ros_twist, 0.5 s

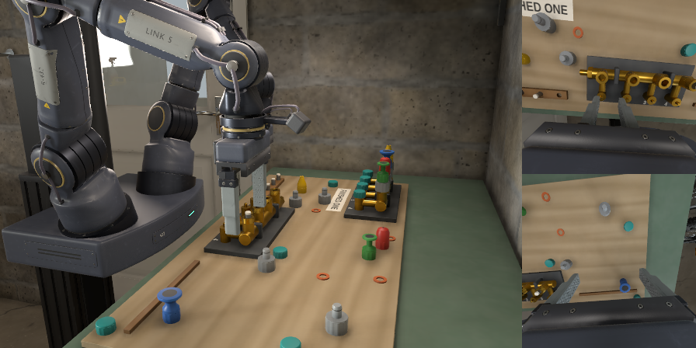R 468 -287 196, 0 0 -100, 1 -100 0, 110. L 336 134 129, 0 0 -100, 1 -100 0, 34. Base. Camera 715 -909 447, -32 91 -27, 94 33 -3

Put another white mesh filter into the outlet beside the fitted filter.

right_twist: {linear: {x: 0.000, y: 0.001, z: 0.000}, angular: {x: 0.00, y: 0.00, z: 0.00}}
right_gripper: {position: 0.110}
left_twist: {linear: {x: -0.049, y: 0.229, z: -0.032}, angular: {x: 0.00, y: 0.00, z: 0.00}}
left_gripper: {position: 0.034}
cmd_vel: {linear: {x: 0.000, y: 0.000}, angular: {z: 0.000}}
